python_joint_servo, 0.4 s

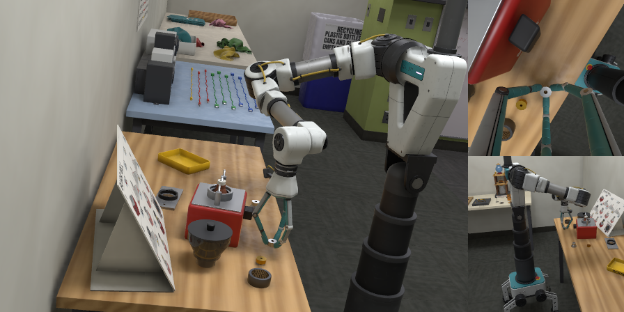R joints 71 22 -106 120 62 -81 -63, 384 41 33, -1 0 -100, -97 23 0, 19, tips 0 -16 199, 13 8 199, -14 9 199. Torso joints 404. Base. Camera 923 1397 772, -26 -91 -33, -96 23 14
arm.servo_j([1.241, 0.380, -1.845, 2.093, 1.089, -1.406, -1.108])
arm.gripper.move(0.019)
arm.move_thumb(0.000, -0.016, 0.199)
arm.move_index(0.013, 0.008, 0.199)
arm.move_middle(-0.014, 0.009, 0.199)
torso.move(0.404)
base.move(0.000, 0.000, 0.000)

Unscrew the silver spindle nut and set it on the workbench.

arm.servo_j([1.202, 0.369, -1.866, 2.064, 1.038, -1.387, -1.067])
arm.gripper.move(0.004)
arm.move_thumb(0.000, 0.000, 0.194)
arm.move_index(-0.005, -0.005, 0.191)
arm.move_middle(0.002, -0.001, 0.193)
